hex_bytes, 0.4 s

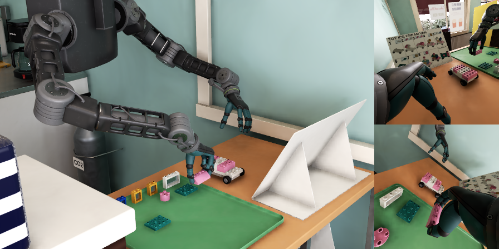R 16 694 1425, 0 100 0, 66 0 75, 57, tips 15 11 124, 24 83 125, 7 84 125, -10 42 56. L 150 668 1787, -24 90 -37, -60 16 78, 96, tips 15 12 123, 21 -106 124, 4 -106 125, -13 -107 122. Base. Camera 776, -1 34 94, 100 3 0

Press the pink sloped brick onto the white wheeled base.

7D7C707E78008008008EF800800800800800800800800800800800800800800800800800800000800800800800800800800800800800800800800800800
